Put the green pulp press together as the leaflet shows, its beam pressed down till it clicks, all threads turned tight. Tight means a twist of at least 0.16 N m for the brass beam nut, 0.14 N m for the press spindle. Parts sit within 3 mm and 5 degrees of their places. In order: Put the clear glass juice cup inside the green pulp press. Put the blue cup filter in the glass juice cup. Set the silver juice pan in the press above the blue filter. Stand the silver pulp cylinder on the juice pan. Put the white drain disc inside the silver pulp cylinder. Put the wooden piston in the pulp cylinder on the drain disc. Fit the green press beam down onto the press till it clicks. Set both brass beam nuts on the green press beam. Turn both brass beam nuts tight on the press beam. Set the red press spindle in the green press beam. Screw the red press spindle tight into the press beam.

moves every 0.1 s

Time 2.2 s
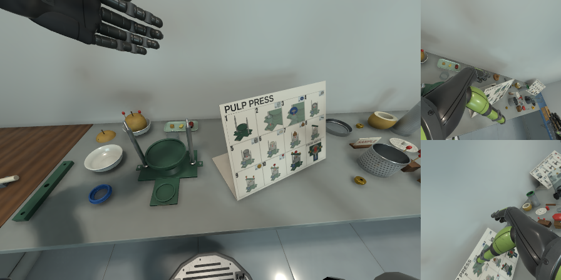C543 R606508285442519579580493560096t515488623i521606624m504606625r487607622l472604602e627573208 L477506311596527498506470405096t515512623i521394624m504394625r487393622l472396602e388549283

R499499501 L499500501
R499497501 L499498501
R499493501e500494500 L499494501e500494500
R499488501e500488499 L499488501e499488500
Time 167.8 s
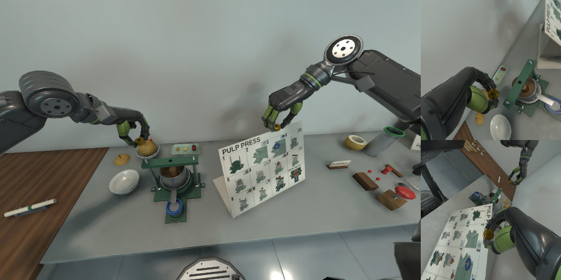C543 R554576338502600503401502484023t514525624i523563625m506564625r490543556l478542551e615550284 L442583330502600501458502409022t515475624i524437625m506437626r490457556l478458551e374560262

L494539496
L497535497
R500499499 L499525499
L500513499
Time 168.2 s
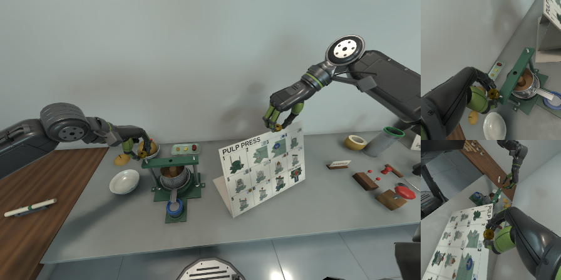C543 R555576338502600503401502484023t514525624i523563625m506564625r490543556l478542551e616550284 L440598330503600500458501409022t515474624i524437625m506437626r490457556l478458551e372565258

L501504499
Rt501509498 L501499499
hold
hold
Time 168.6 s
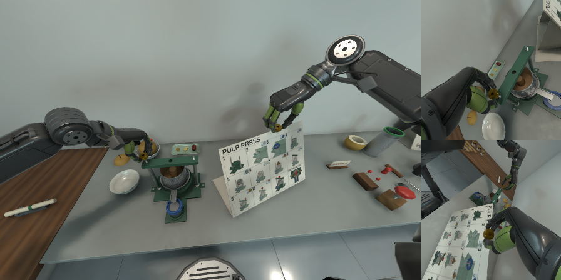C543 R555576338502600503401502484023t514525624i523563625m506564625r490543556l478542551e616550284 L441599330503600500458501409022t515474624i524437625m506437626r490457556l478458551e372566258

hold
hold
R500499499
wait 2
R500499499 L501504499501500502500
L501509499502500503500
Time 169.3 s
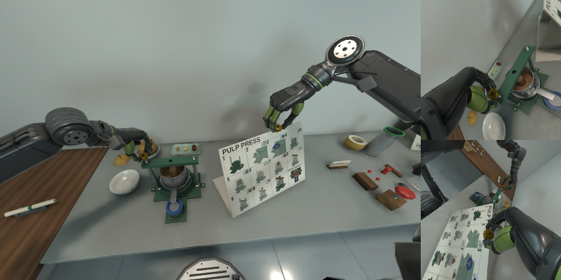C543 R555576338502600503401502484023t515525624i523563625m506564625r490543556l478542551e616550284 L441600330501600501458501409022t515474624i524437625m506437626r490457556l478458551e372566258

L501511499
L500510499
L500506499
L500501499
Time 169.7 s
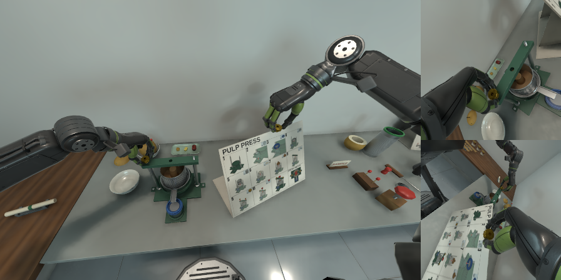C543 R555576338502600503401502484023t515525624i523563625m506564625r490543556l478542551e616550284 L441604330500600502458502409022t515475624i524437625m506438626r490457556l478458551e372567258

hold
hold
hold
R494494498500503500500
R486490498500507500500 Lt502486497
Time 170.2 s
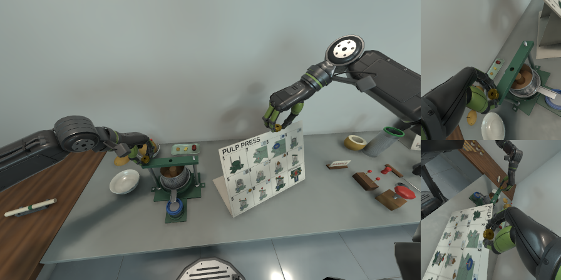C543 R554576338502600503401502486023t515525624i523563625m506564625r490543556l478542551e615549284 L441604330500600502458502409022t515475624i524438625m506438626r490457556l478458551e372567258

R477492498500513500500
R471497497500517500500
R469500497500518501500
R469502497501519501500
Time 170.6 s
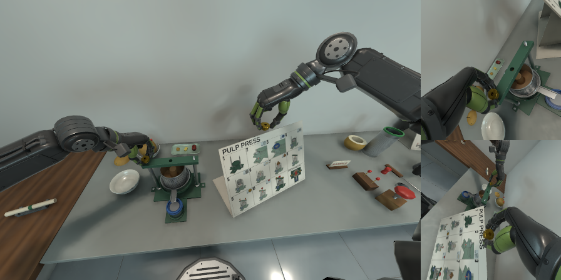C543 R542574338502600503400502509023t515525624i523563625m506564625r490543556l478542551e614548285 L441604330500600502458502409022t515475624i524438625m506438626r490457556l478458551e372567258

R469503497501519500500e495493504
R469503497500519500500t500512498m500493497e493488505
R469504497500519501500t500513497i499496499m500492496
R470504497500519501500t500514497i499495499
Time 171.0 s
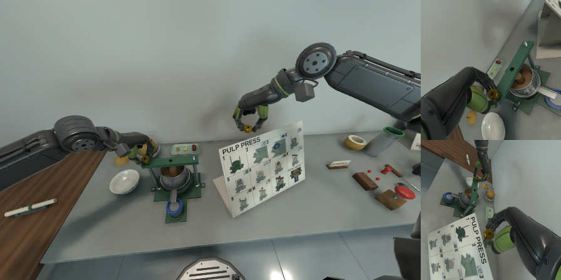C543 R529576337503600503407502537023t515525624i523563625m506564625r490543556l478542551e611544288 L441604330500600502458502409022t515475624i524438625m506438626r490457556l478458551e372567258

R471504497500519500500
R470504497500519500500 Lt503485496
R470505497500519500500t500509498i500497499m499494498
R470505497500519501500
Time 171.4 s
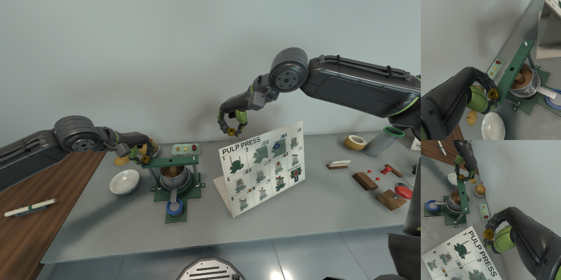C543 R516579336504600503422502562023t515525624i523563625m506564624r490543556l478542551e604539294 L441604330500600502458502409022t515475624i524437625m506438626r490457556l478458551e372567258

R470505497501519501500m500494498
R471506497501519500500
R471507497500520500500
R469510497500520500500e461486516
